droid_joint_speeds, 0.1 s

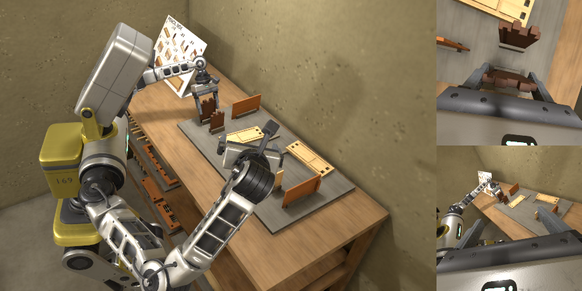R joints 94 60 -39 82 -46 91 -23, 418 -253 482, 21 90 -37, 96 -27 -11, 110. L joints 31 71 -16 84 -87 94 -63, 434 445 93, 16 -37 -92, -92 -40 0, 80. Torso joints 366. Base. Camera 221 -852 1014, 15 74 -65, 99 -16 5

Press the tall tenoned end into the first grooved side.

[0.00, 0.00, 0.00, 0.00, 0.00, 0.00, 0.00, 0.00, 0.08, 0.04, 0.02, 0.04, 0.04, 0.10, 0.07, 0.37, 0.000, 0.000, 0.000, 0.00]
